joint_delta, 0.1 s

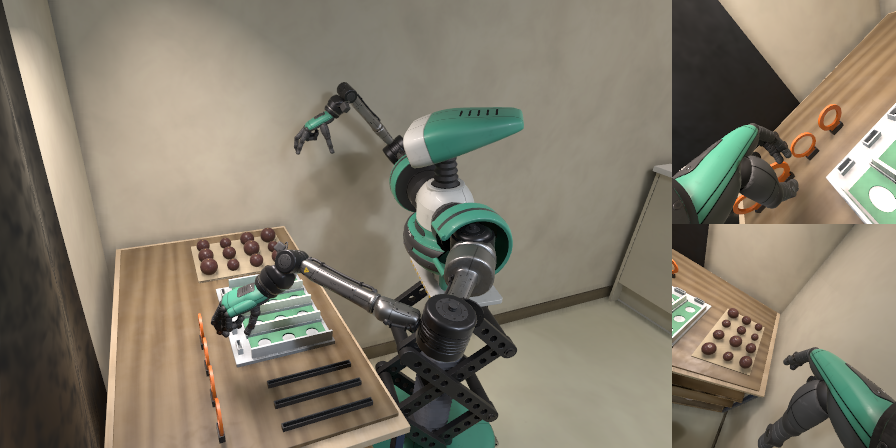R joints -43 83 96 117 94 -98 20, 365 -417 1192, 0 0 -100, 100 0 0, 96, tips 15 -12 123, 23 106 124, 6 106 125, -10 40 67, -21 39 60. L joints 88 64 -75 104 59 -64 45, 595 277 999, 11 0 -99, -99 -1 -11, 30, tips 15 -24 125, 24 -69 125, 6 -69 125, -10 -41 66, -22 -39 59. Torso joints 241. Base. Camera 501 1096 1681, -13 -88 -45, -99 12 4

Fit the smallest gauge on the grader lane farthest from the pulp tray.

Rt500500500i500500500m500500500r500500500l501500500 L501475501444464473549501t500500499i500500500m500500500r500500500l500500500 B500500500
